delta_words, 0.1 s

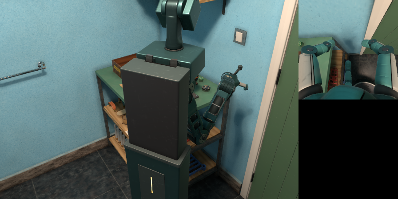R 452 756 1242, 55 66 51, 17 52 -84, 78, tips 0 -47 153, 41 24 152, -41 24 152. Base. Camera 913, -3 55 84, 100 5 0

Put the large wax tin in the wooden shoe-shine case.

R left 11 down 29 away 57 tipnear 4 ccw 6 tipleft 5 close 1t500501500i500500500m501500500 B500500500
